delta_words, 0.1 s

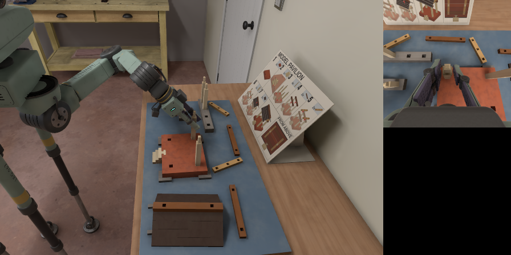R 28 544 670, 64 77 7, 11 0 -99, 27. Base. Camera 670, 2 65 76, 100 -3 0

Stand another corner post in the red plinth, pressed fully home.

R up 7 tipleft 1 B500500500
